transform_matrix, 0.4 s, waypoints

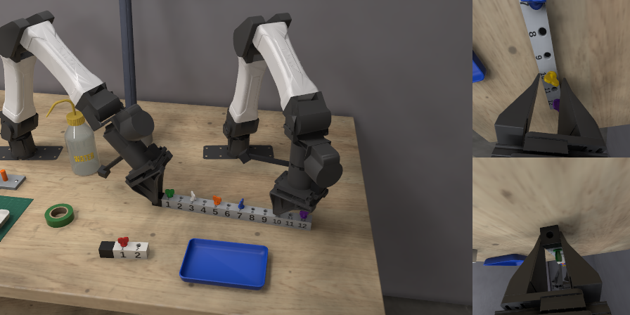R 279 94 20, 15 59 -79, -97 24 -1, 25. L 348 385 45, 1 0 -100, -81 59 -1, 32. Camera 1117 256 710, -82 3 -57, 3 100 1
right matrix: -0.190 -0.970 0.154 0.279 -0.767 0.244 0.593 0.094 -0.613 -0.005 -0.790 0.020; gripper: 0.025
left matrix: -0.591 -0.807 0.007 0.348 -0.807 0.591 -0.003 0.385 -0.002 -0.008 -1.000 0.045; gripper: 0.032

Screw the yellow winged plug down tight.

right matrix: -0.192 -0.969 0.154 0.279 -0.767 0.246 0.593 0.094 -0.613 -0.004 -0.790 0.020; gripper: 0.014
left matrix: 0.265 -0.964 0.004 0.347 -0.964 -0.265 -0.007 0.385 0.007 -0.002 -1.000 0.045
